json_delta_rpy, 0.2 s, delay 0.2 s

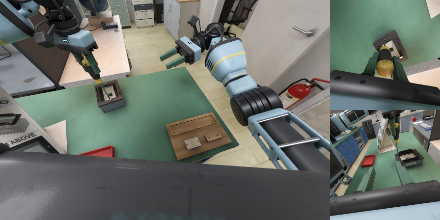R 566 27 247, -45 85 -26, 88 47 0, 50. L 505 301 242, 0 0 -100, 22 97 0, 33. Base. Head 4 55. Camera 163 5 489, 58 4 -82, 6 -100 0

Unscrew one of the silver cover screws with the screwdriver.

{"left": {"position": {"x": -0.5, "y": 0.4, "z": -6.7}, "rotation": {"roll": 0.0, "pitch": 0.0, "yaw": 7.1}, "grip": 0.00}}
